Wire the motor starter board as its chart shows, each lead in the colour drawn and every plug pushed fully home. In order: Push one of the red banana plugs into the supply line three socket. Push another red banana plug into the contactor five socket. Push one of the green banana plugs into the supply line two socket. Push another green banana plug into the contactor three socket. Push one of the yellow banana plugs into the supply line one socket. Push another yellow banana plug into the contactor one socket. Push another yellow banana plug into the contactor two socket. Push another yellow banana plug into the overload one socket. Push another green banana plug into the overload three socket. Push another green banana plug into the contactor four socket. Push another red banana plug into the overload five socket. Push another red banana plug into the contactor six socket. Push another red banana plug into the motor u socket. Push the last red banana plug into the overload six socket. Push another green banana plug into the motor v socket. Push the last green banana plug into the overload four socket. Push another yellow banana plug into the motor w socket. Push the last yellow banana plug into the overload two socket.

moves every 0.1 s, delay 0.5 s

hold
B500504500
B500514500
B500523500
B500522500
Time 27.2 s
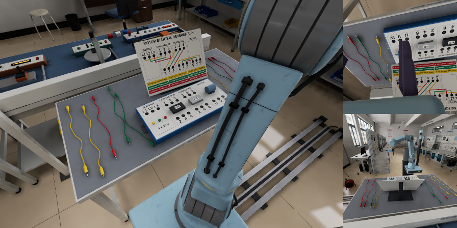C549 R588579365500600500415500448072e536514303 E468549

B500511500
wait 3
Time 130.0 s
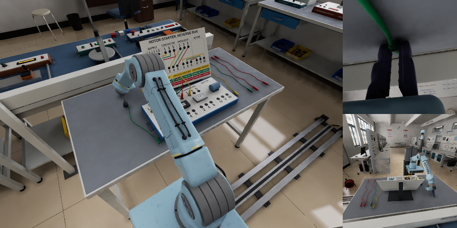C549 R424665440466580549418500443010e481572366 E468549

R514455476497502498500
R518454470496502497500
R521457466494503497500
R523460464492505495500
R525462462490507494500
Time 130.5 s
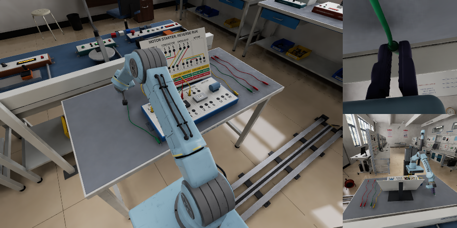C549 R424658439465580549418500443010e483567364 E468549

R527466461489509494500e524469475
R529468461487510493500e523473475
R532470460485511493500
R534473460485512494500
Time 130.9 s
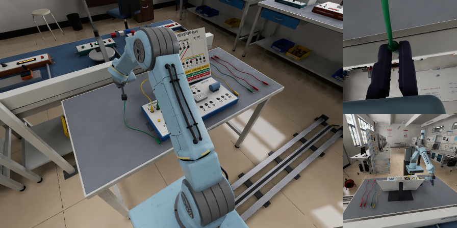C549 R433637425471584545415500447010e491548354 E468549

R537476462485513495500
R540477463484513495500
R543479466484514496500
R546482469484515497500
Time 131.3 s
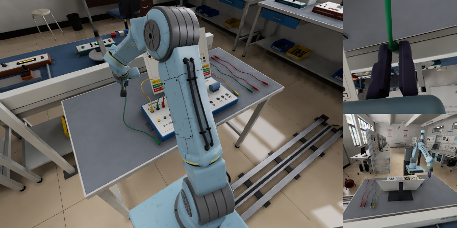C549 R443624410483592536410500457010e501534342 E468549

R549484475484517498500
R552485480484519499500
R553487487484520500500
R554489494484522501500
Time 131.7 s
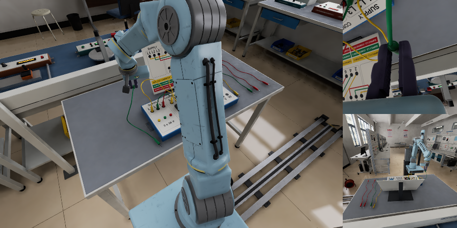C549 R461611392496599515403500477010e509524331 E468549

R553491501485523502500
R552493506486524503500
R551494511487525505500
R549495516488526506500e525508518
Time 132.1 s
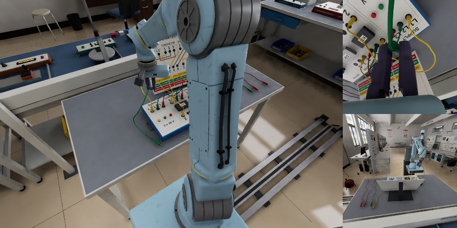C549 R482604382499600493400499504010e517519321 E468549

R545496520489527507500
R542497523490527508500
R537498527491527508500
R533499531493527509500
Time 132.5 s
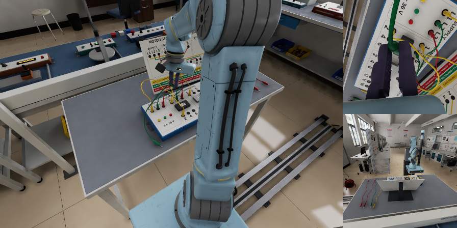C549 R505600382489596474408500538010e525519321 E468549

R529500535494527510500
R526502538494527511500
R519505541495528511500
R514508542497528511500
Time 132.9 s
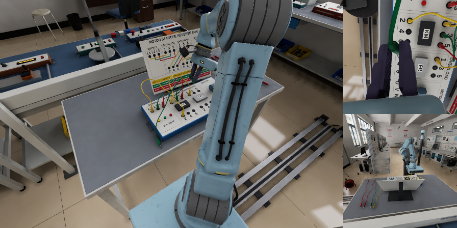C549 R524599391467588468430500572010e535523330 E468549

R508514543499527511500
R502521543500526511500
R495533538500525510500
R491543530501523508500
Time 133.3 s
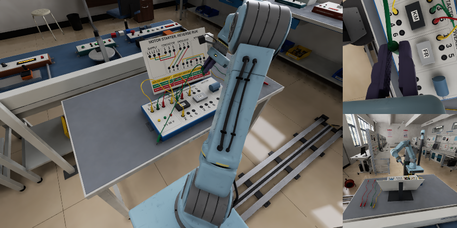C549 R535599405445580476460500591010e545532341 E468549

R490552520502519507500e504515513
R491555512502515505500e507518514
R494554507501510503500
R495549503501505501500
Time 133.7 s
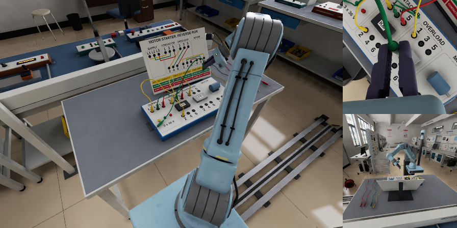C549 R539607425426568502504500600010e551541351 E468549

R497539500
R499528500
R499516500
hold
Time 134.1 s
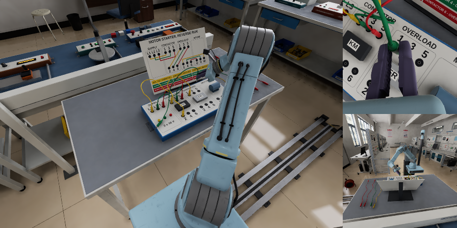C549 R536626433423561522527500596010e553549358 E468549

hold
hold
hold
hold
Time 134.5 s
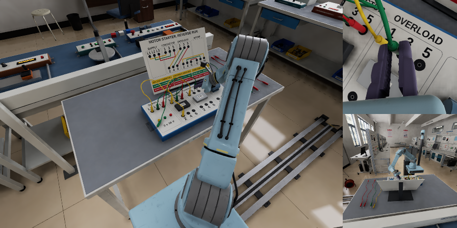C549 R535644434424560525531500595010e555557363 E468549

hold
R500502499
R501505499
R501506500
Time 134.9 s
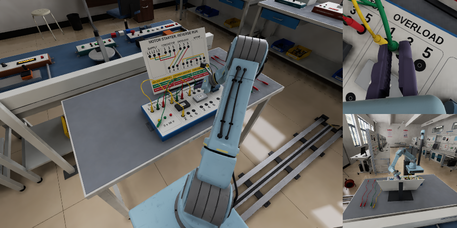C549 R535644434424560525531500595010e555558364 E468549

R501505500
R500505500
R500506500
R500508500
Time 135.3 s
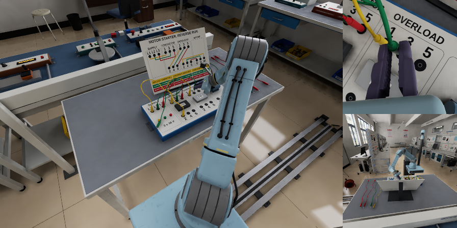C549 R535645433424560525531500595010e555558364 E468549

R500510500
R500512500
R500512500
R500510500
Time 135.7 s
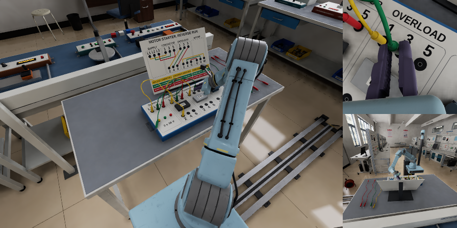C549 R535647433424560525531500595010e556560365 E468549

R500510500
R500504500
R500501500
R500502500
